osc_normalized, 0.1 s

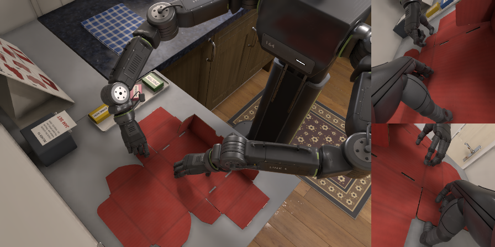R 629 -151 0, 3 12 -99, 25 96 12, 26, tips 13 13 90, 13 66 91, 5 37 63, -8 34 55, -18 33 50. L 569 23 14, 1 -1 -100, -54 84 -2, 77, tips 14 4 103, 17 -85 105, 3 -86 105, -10 -86 102, -24 -85 87. Base. Camera 886 275 841, -42 -39 -82, -70 71 2

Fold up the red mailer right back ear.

[0.001, 0.002, 0.000, 0.000, 0.000, 0.000, 0.36, 0.000, 0.000, 0.000, 0.000, 0.000, 0.000, 0.000, 0.000, 0.000, 0.000, 0.000, 0.000, 0.000, 0.000, 0.000, 0.000, 0.000, 0.000, 0.000, 0.000, 0.000, -0.87, 0.000, 0.000, 0.000, 0.000, 0.000, 0.000, 0.000, 0.000, 0.000, 0.000, 0.000, 0.000, 0.000, 0.000, 0.000, 0.000, 0.000, 0.000]
